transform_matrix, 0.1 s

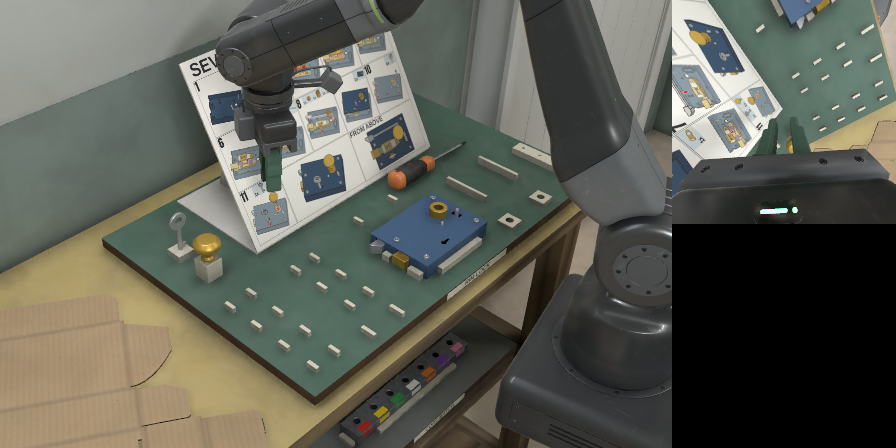R 569 45 983, 0 0 -100, -77 63 0, 18. Base. Camera -36 885 1694, 40 -68 -61, -85 -52 2
matrix: -0.635 -0.773 -0.003 0.569 -0.773 0.635 -0.005 0.045 0.005 -0.001 -1.000 0.983; gripper: 0.018
base: 0.000 0.000 0.000

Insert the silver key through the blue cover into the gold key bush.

matrix: -0.476 -0.880 0.003 0.616 -0.880 0.476 0.001 0.076 -0.002 -0.002 -1.000 0.988
